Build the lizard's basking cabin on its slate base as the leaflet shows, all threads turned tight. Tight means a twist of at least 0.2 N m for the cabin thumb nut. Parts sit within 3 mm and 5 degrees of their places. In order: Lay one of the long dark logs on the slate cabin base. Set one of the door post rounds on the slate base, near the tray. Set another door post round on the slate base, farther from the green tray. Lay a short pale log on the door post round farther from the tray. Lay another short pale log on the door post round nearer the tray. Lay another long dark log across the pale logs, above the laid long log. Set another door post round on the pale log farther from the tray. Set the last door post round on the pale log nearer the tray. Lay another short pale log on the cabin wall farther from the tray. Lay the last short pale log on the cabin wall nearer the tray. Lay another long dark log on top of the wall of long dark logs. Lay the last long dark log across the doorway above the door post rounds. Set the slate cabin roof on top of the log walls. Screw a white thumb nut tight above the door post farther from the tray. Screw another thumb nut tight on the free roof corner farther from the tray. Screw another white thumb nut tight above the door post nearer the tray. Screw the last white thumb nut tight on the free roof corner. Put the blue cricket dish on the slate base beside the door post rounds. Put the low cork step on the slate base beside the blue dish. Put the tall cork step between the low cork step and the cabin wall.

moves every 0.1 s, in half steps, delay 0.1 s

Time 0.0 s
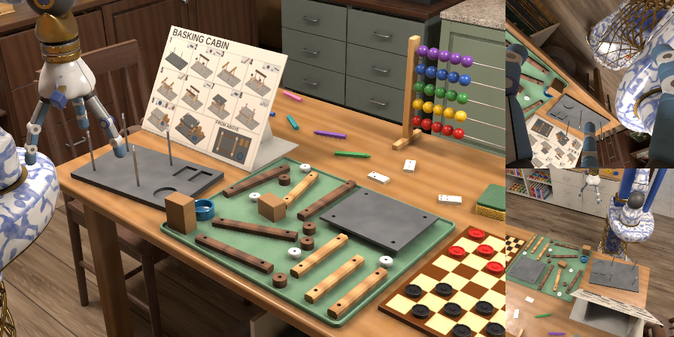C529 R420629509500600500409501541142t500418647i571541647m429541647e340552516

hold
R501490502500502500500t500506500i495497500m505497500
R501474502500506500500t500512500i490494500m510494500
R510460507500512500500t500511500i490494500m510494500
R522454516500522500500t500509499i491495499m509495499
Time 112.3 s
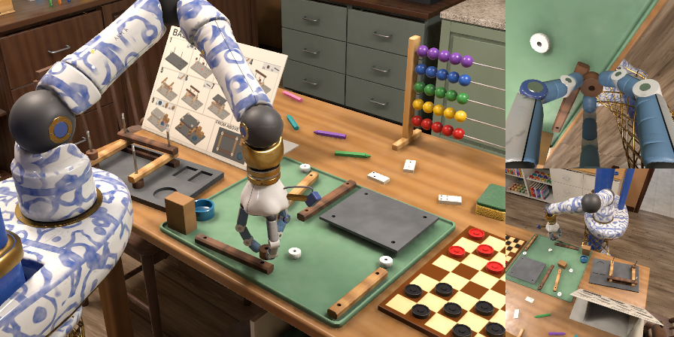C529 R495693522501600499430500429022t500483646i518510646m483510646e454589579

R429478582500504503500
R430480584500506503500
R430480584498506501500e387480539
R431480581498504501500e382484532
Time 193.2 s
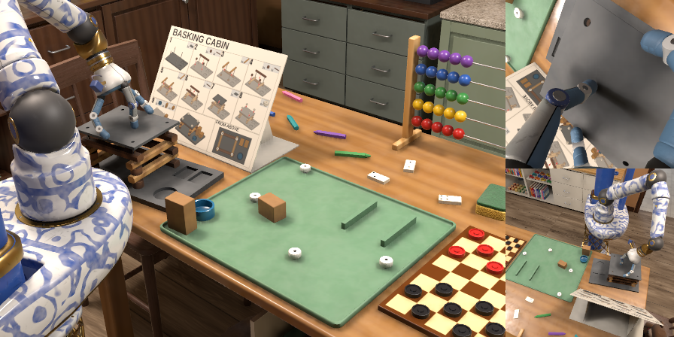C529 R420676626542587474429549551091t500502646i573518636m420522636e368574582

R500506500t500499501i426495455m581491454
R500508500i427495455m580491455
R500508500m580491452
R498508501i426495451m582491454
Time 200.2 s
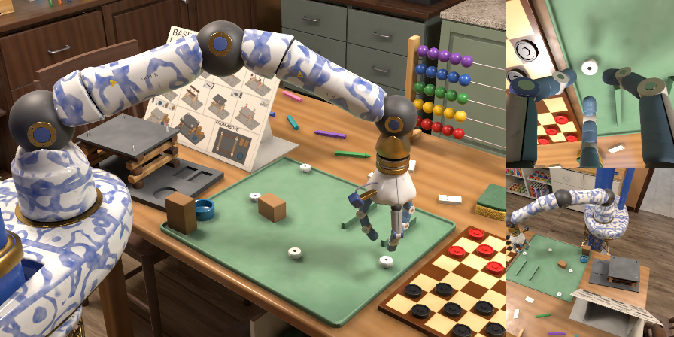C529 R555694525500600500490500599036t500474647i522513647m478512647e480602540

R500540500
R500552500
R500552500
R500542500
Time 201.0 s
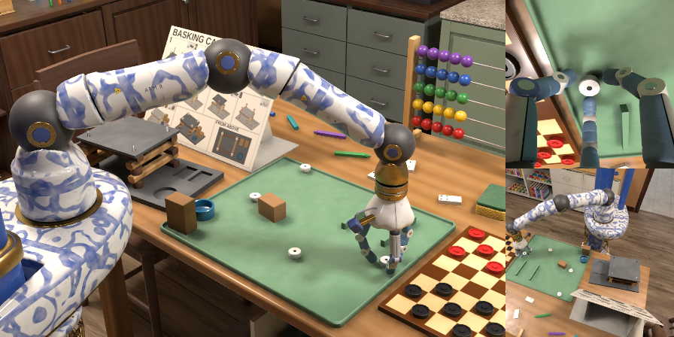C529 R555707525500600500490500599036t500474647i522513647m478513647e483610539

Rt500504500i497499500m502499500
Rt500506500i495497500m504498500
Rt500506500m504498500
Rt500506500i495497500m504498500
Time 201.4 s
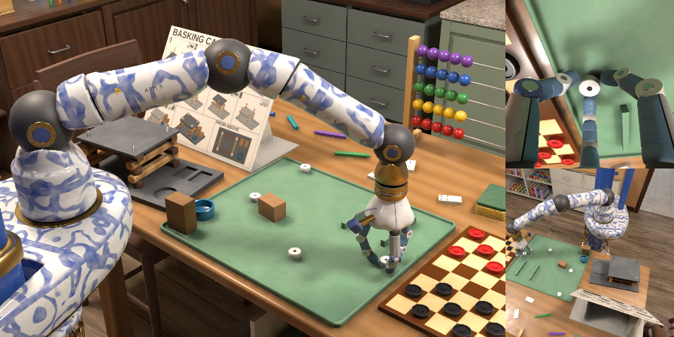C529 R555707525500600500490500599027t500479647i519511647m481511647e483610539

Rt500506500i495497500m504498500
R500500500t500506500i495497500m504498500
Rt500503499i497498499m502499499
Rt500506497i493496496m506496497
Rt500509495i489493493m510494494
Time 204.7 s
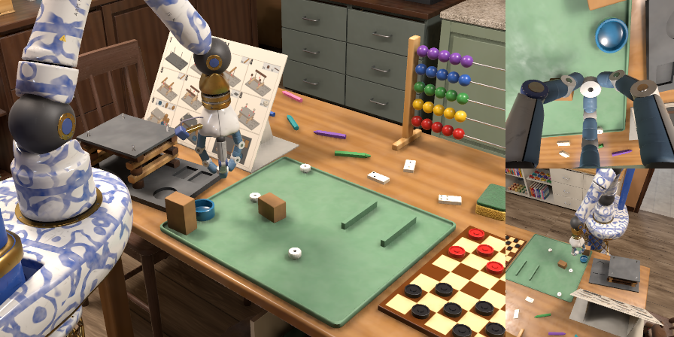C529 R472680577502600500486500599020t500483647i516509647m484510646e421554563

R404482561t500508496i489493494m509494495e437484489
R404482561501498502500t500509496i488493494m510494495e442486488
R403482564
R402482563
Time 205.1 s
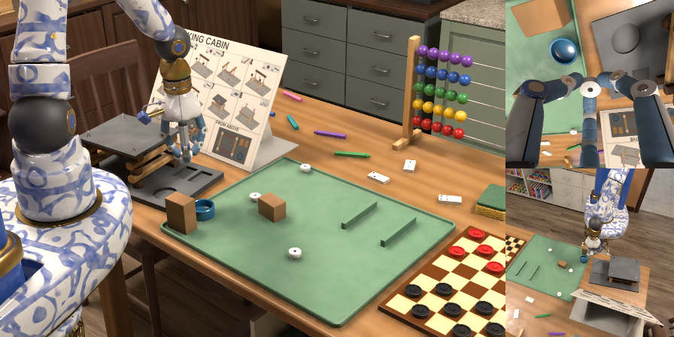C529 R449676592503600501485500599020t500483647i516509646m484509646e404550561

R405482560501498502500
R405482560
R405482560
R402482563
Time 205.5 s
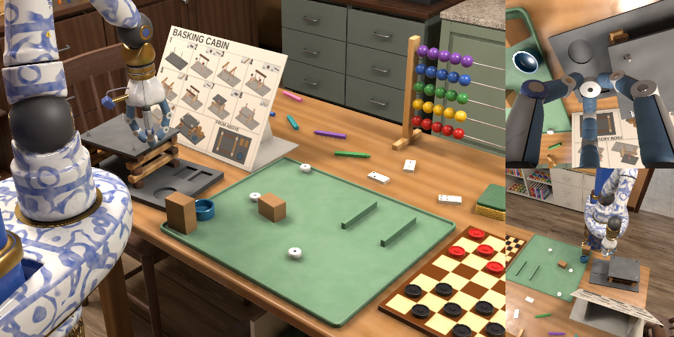C529 R431673603503600501484499599020t500483647i516509646m484509646e397549559

R402482563500498500500e455510506
R405484563e453512510
R405486563501498502500e456514515
R405490560e459518518
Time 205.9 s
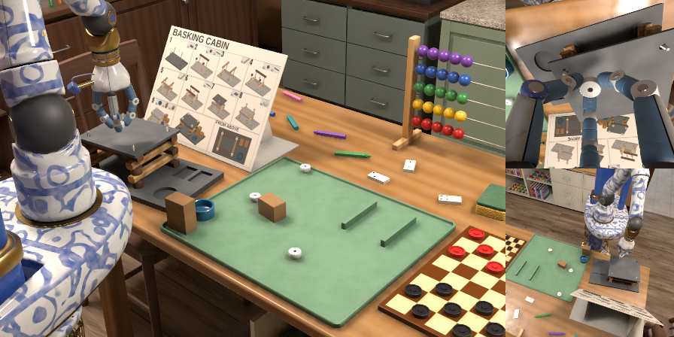C529 R411669616503600501484500599020t500483647i516509646m484509646e388551560

R413504554
R427518546501498502500
R457532529
R486536511
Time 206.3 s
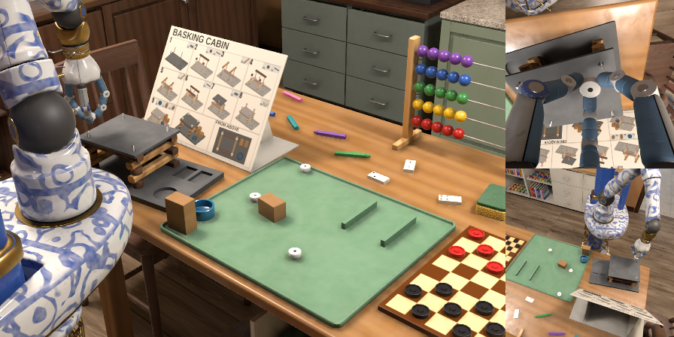C529 R392670627503600501483500598020t500483647i516509646m484509646e379556565

R498524501
hold
Rt500506497i492495496m507496497
hold
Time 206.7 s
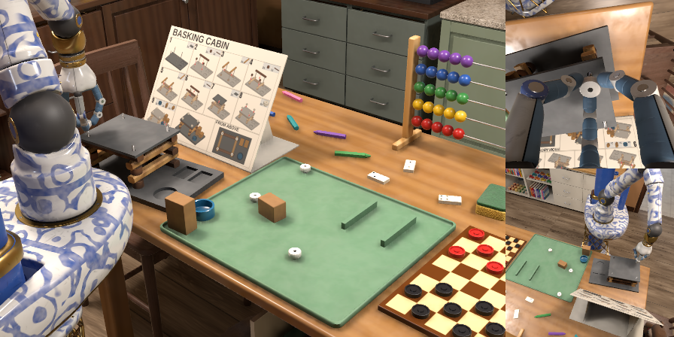C529 R390675629502600501482499598020t500483647i516509646m484509646e377558568

R501500502
hold
hold
hold
R500504500
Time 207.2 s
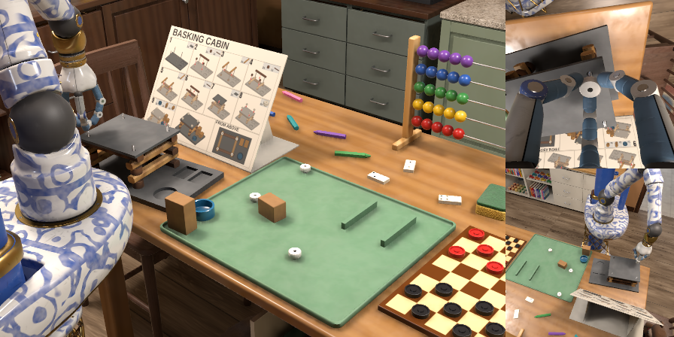C529 R390675629502600501482499598021t500483646i516509646m483510646e378558568

R500508500503500500500
R502510499
R502506499
R500508500
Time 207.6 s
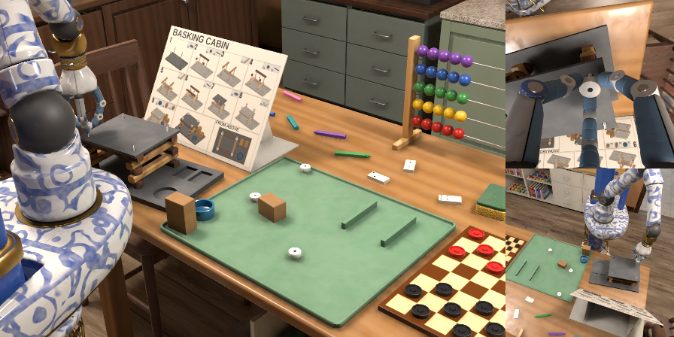C529 R390677629502600502482498598021t500483646i516509646m483510646e378558569

R500508500
R500510500
R500510500
R500510500
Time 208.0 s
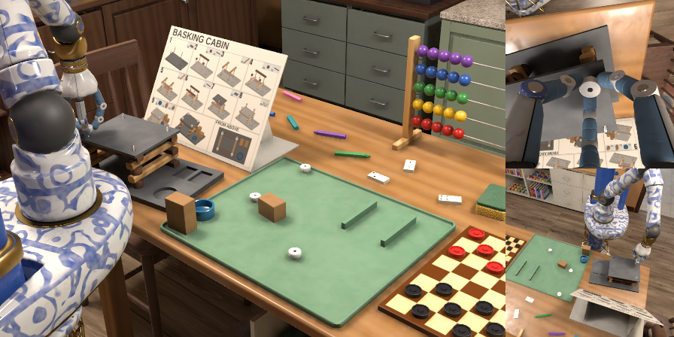C529 R390679629502600502482498598021t500483646i516509646m483509646e378559570

R502508499
hold
hold
R500502500500526500500t500508497i490493495m510495495
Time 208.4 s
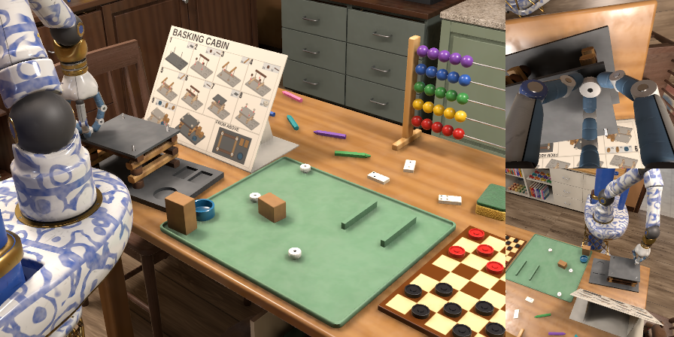C529 R390680629502600502482498598021t500483646i516509646m483509646e377560571

R498502501500554500500t500509497i489493495m511494495
R498502501500584500500e461516501
R498502501500604500500t500509496m510493495
R498502501500616500500
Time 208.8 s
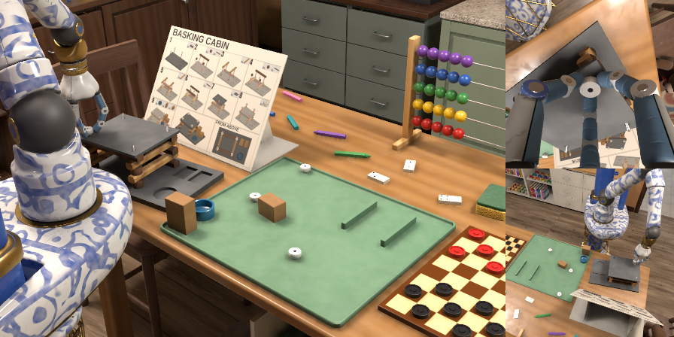C529 R390680629503600501526498596020t500483647i516509646m484510646e373561571

R500502503500618500500
R500502503500618500500
R500502503500618500500e454532505
R500502503500618500500
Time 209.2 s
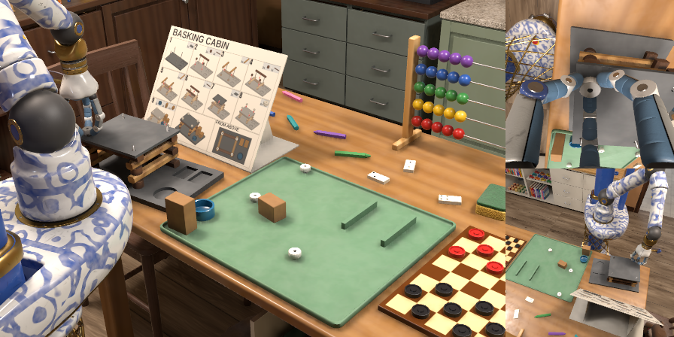C529 R390680629502600499594498534020t500483647i516509646m484510646e363567571

R500502503499618498500
R501502502500618500500
R501502502500618500500e465532503
R501502502500620500500
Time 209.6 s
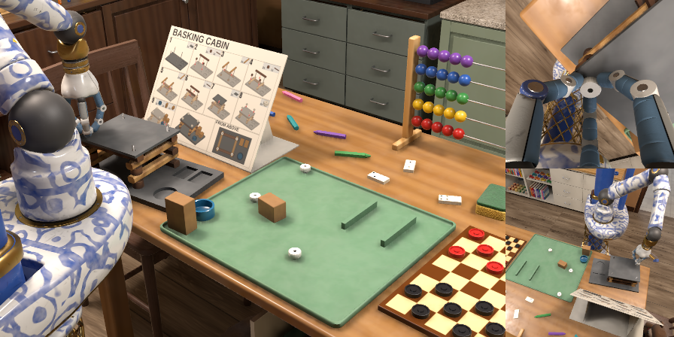C529 R390680629501600497592499462020t500483646i516509646m484510646e357572572

R501502502500618500500
R503502500500620500500e468532504
R503502500500620500500
R503502500500618500500
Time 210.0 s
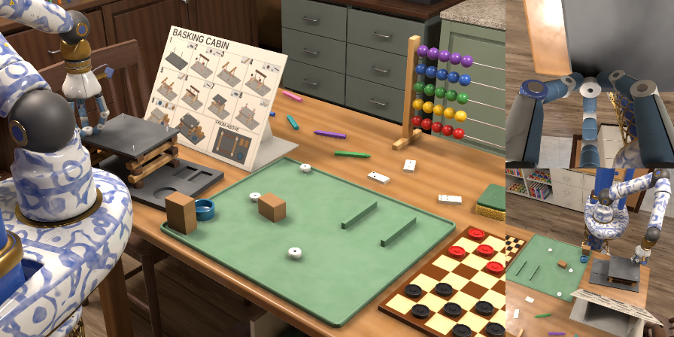C529 R391680629498600498532498405020t500483646i516509646m484510646e351578572

R503502500500614500500t500506497i491495496m508494496e474532499
R502502499500598500500t500502499i497498499m503498499
R500500500500576500500t500499500i501500500m499500500
R500500500500540497500t500499500
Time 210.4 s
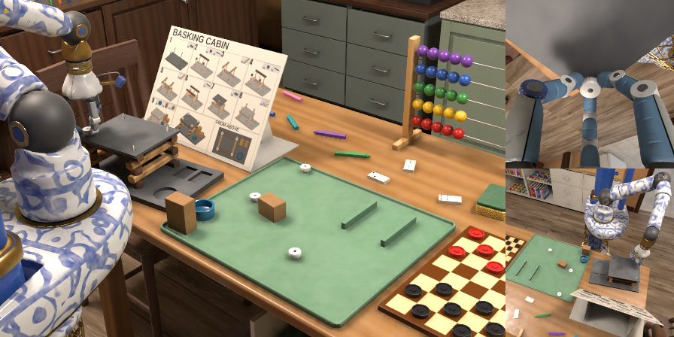C529 R391680629497600500454499411022t500482646i517509647m483511647e345585572

R497500500500506493500t500498500i501501500m499500500
R497500500499470496500t500497500i502501500m498501500
R499500498499442498500t500497500i503502500m497501500e506488498
R500498500500416500500m498501500
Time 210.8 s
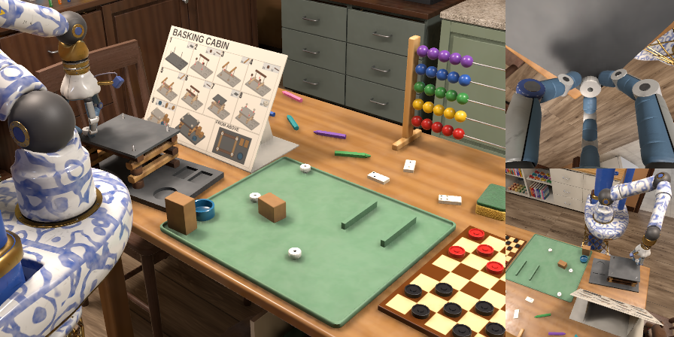C529 R391680629500600500462500407026t500480646i518510647m481511647e344585571

R500498500500398500500t500498500
R500500500500388500500e527468500
R500500500500386500500
R500498500500386500500t500499500
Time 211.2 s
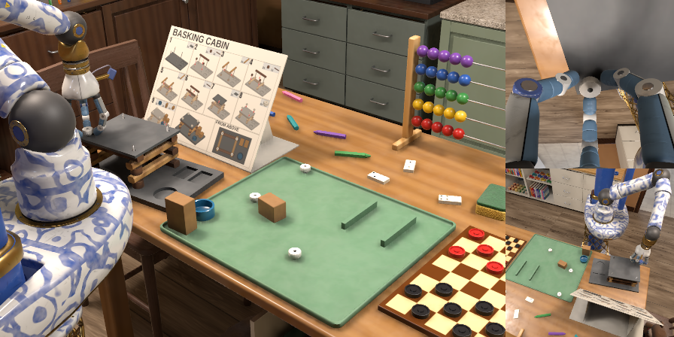C529 R391680629501600500535500406031t500477647i520512647m480512647e348579571

R502498499500386500500e533468498
R502498499500384500500
R500500500500386500500
R501498502500386500500e536472501
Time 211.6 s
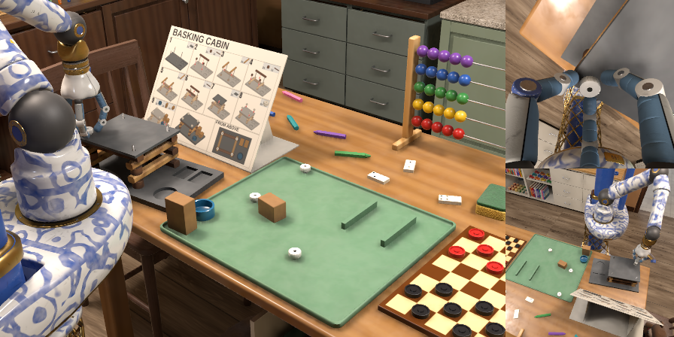C529 R391680629501600500596499473031t500476647i520512647m480512647e358571571

R500498500500386500500
R499500498500384500500
R500500500498386501500e540478503
R501498502498388501500
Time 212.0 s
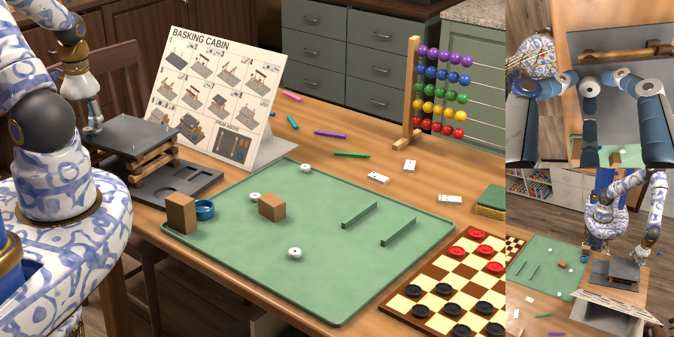C529 R391680629501600500585499553031t500476647i520512647m480512647e366565571

R500498500500386500500
R502500499500386500500e536484501
R500500500500386500500
R500500500498386501500
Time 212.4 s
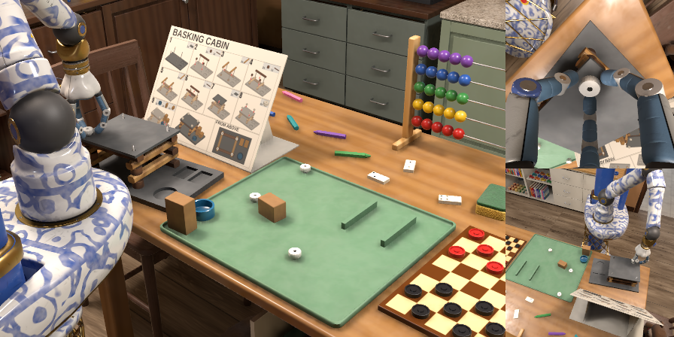C529 R391680629501600500528499596031t500476647i520512647m480512647e372563571

R500498500498388501500
R500498500500386500500
R500500500500386500500e530492503
R500500500500384500500
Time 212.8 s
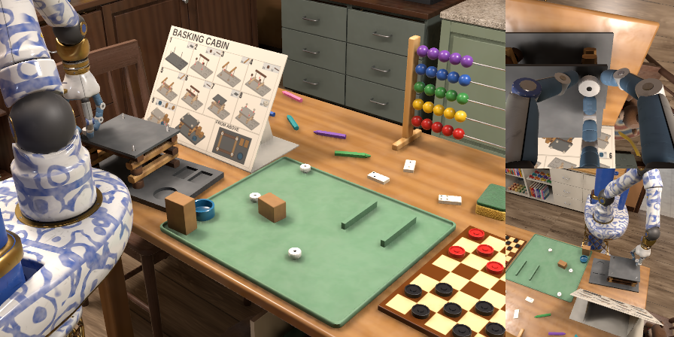C529 R390680629500600501448500585031t500476647i520512647m480512647e380560572

R500500500500386500500
R500500500500386500500
R500498500500386500500
R500498500500388500500e527498503
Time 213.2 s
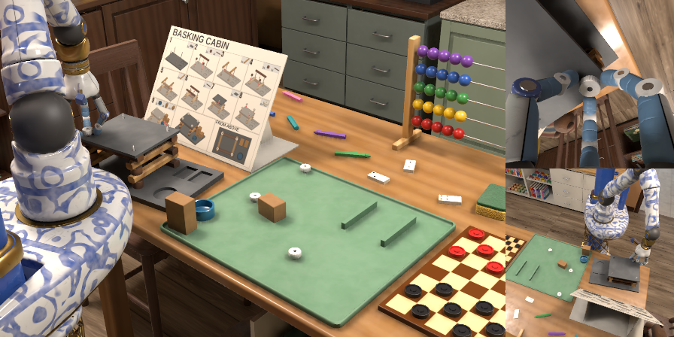C529 R390680629500600501402500518031t500476647i520512647m480512647e387558572

R502500499500386500500
R500500500500384500500
R500500500500388500500
R500498500500388500500
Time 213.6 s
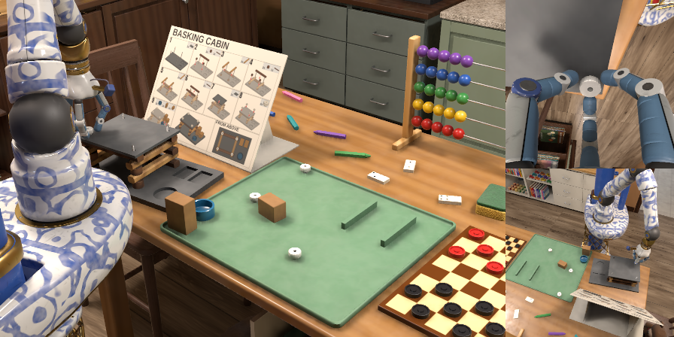C529 R390680629500600501420500440031t500476647i520512647m480512647e393558573

R500498500500388500500e524500502
R500500500500404500500
R499502498500426500500t500503500i497498500m502499500e530502503
R502500499500456500500t500505500i495497500m504497500
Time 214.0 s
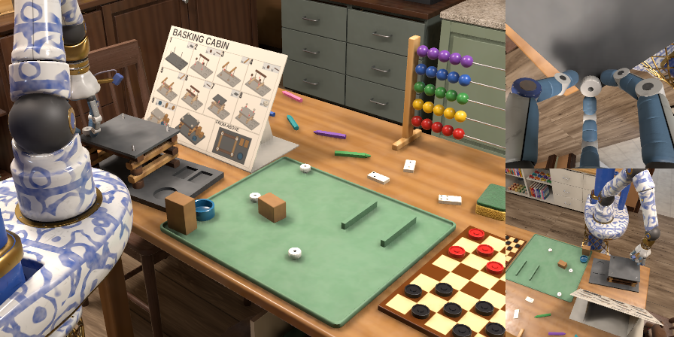C529 R390680629500600500482500402031t500477647i520512647m480512647e399558574

R503498500500480500500t500505500
R500498500500492500500t500505500i495497500m504497500e511500502
Rt500503500i499500500m500500499
Rt500503499i494497497m505497498
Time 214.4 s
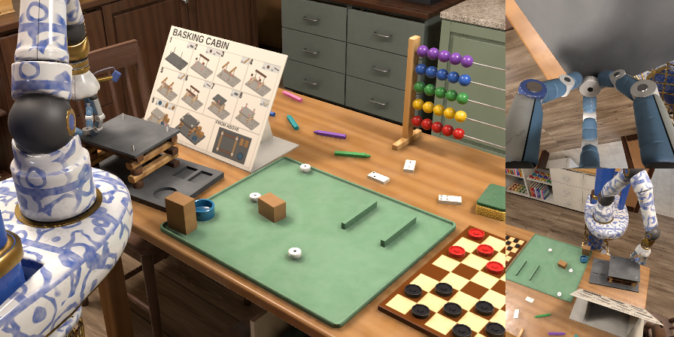C529 R390679629500600501497501400023t500481647i517510648m482510647e403558574

Rt500506497i490494495m510495496
R499500498500504500500t500507496i489493494m511494495
R500500500500526500500
R500500500500552500500
R500500500500582500500
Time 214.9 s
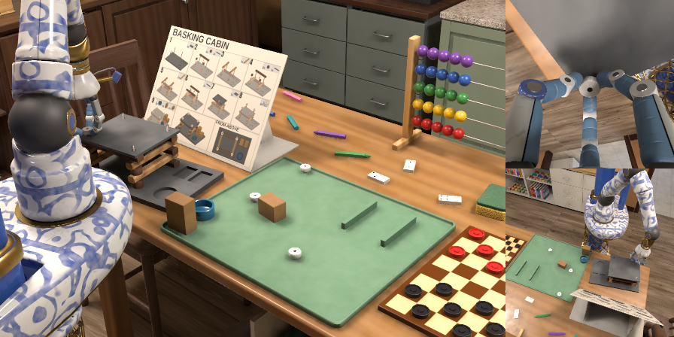C529 R390680629500600500490500401021t500482646i516508647m484509646e402558574

R500500500500604500500t500508496i488495494m510494495
R500498500500616500500
R500498500500618500500
R500500500500616500500e465500496
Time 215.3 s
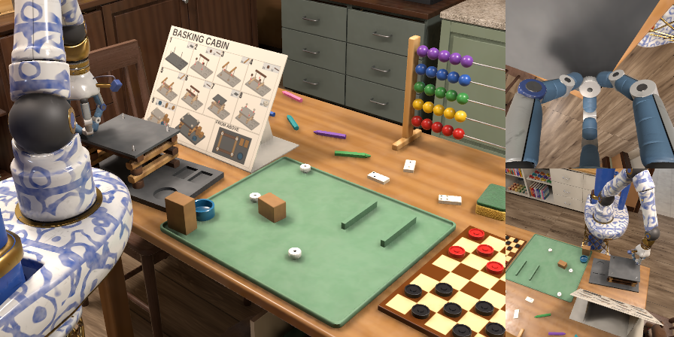C529 R390680629500600500428500430021t500482646i516509647m484509646e398558574

R500500500500616500500
R500498500500616500500
R500498500500616500500
R500500500500616500500
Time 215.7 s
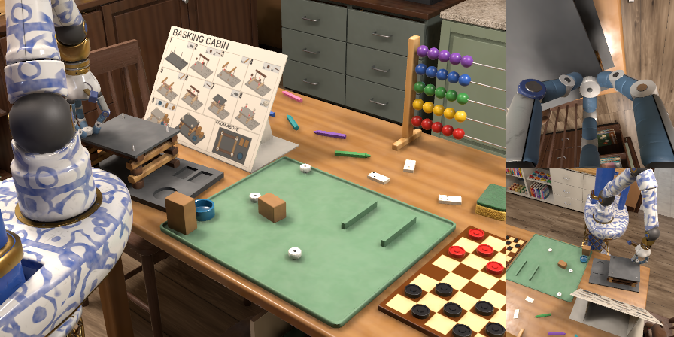C529 R390680629500600500400500507021t500482646i516509647m484509646e391558573

R500500500500616500500e460506497
R500500500500614500500
R500498500500616500500
R501498502500616500500
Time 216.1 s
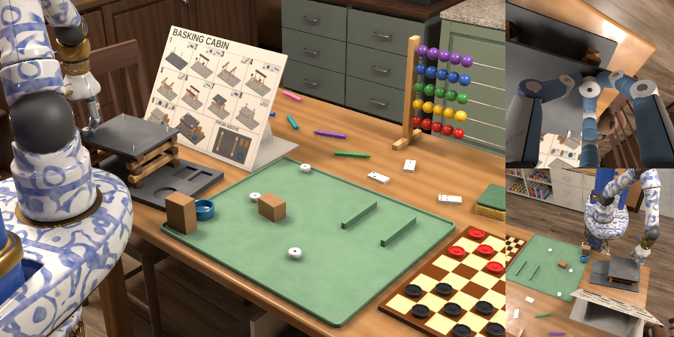C529 R390680629500600500439500579021t500482646i516509646m484509646e384559572

R501500502500618500500
R500500500499616498500
R500498500500616500500e458514497
R500500500500616500500
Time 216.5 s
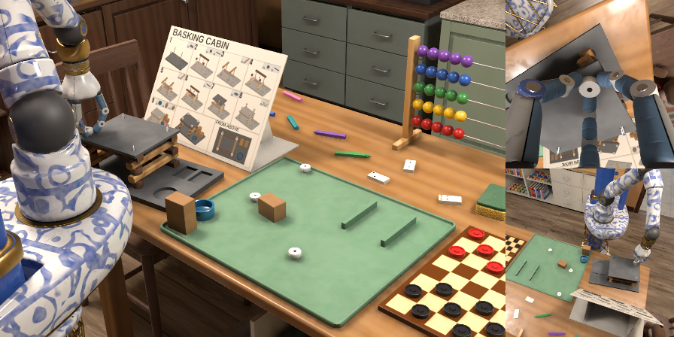C529 R390680629500600500519500598021t500482646i516508646m484509646e377561572

R502500499500614500500
R502500499500616500500
R502498499500616500500
R502500499500616500500e454522499
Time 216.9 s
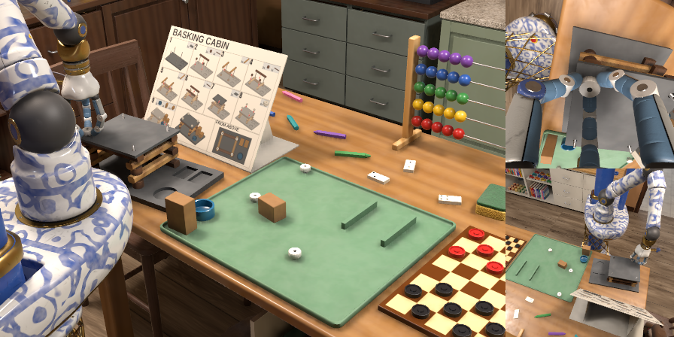C529 R390680629500600500586500551021t500482646i516508646m484509646e369564571

R500500500500616500500
R500498500499614498500
R502498499499614498500
R502500499500616500500
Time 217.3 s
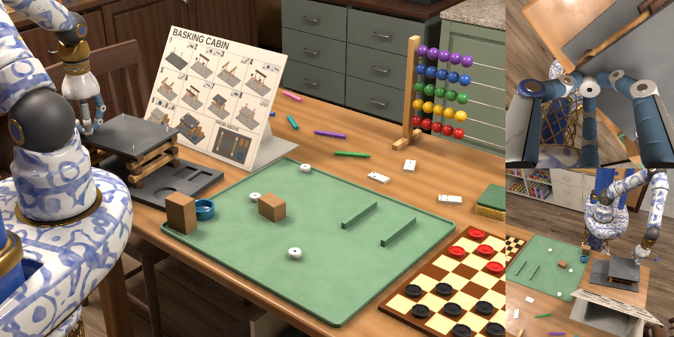C529 R391680629500600500595500470021t500482646i516508646m484509646e360569571

R502500499502618499500e458534497
R500500500500616500500
R500498500500616500500
R500498500500616500500
